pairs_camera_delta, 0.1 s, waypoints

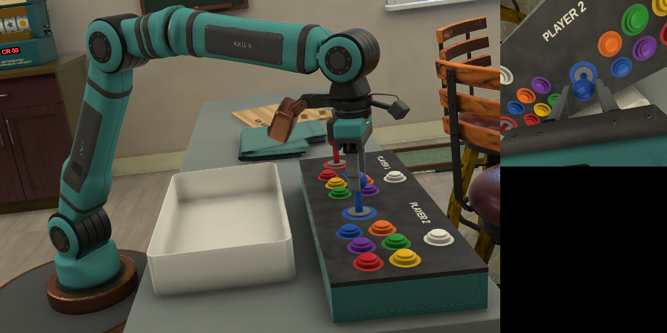R 194 23 983, 12 94 32, -36 34 -87, 42. Base. Camera 1238, -12 -94 -32

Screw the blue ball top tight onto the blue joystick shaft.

position x=+0 y=-1 z=-1 rotation rx=-2.0 ry=-16.1 rz=-5.4 | base forward=+0 left=+0 turn_left=+0.0
